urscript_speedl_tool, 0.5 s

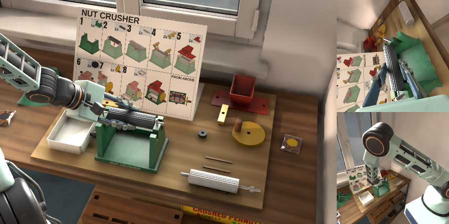R -107 811 813, 67 68 31, -22 57 -79, 39. Base. Camera 948, 0 70 72, 100 0 0

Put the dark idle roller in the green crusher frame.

speedl(in_tool([-0.018, 0.020, 0.024, 0.00, 0.00, 0.00]), a=5)
rq_move(202)
set_base([0.000, 0.000, 0.000])
